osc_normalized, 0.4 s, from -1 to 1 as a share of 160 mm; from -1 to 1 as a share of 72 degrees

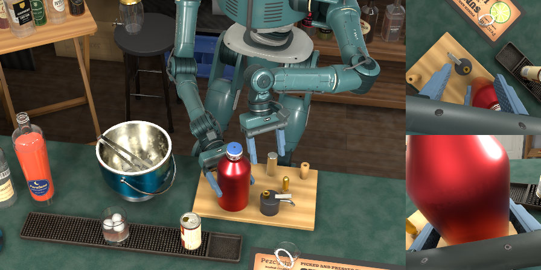R 587 110 83, 66 71 -26, 73 -68 0, 90. L 580 193 231, 29 26 -92, 69 -73 2, 68. Base. Camera 1748 482 1467, -67 -27 -70, -36 93 -1

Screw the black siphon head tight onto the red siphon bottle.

[0.000, 0.000, 0.000, 0.000, 0.000, 0.000, -0.53, -0.016, 0.086, -0.397, -0.194, 0.090, 0.552, -0.24, 0.000, 0.000, 0.000]
